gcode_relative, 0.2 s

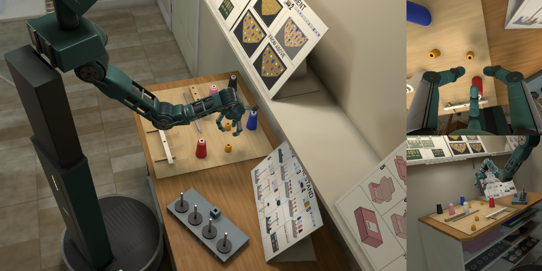R 504 -297 166, -1 0 -100, -94 -34 1, 42, tips 0 -29 153, 25 15 153, -25 15 153. Base. Camera -432 -1073 1440, 48 48 -74, 74 -68 4

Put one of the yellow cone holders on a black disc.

G91 G1 X8.9 Y7.2 Z0.1 A-0.1 B0.0 C1.6 S42.0
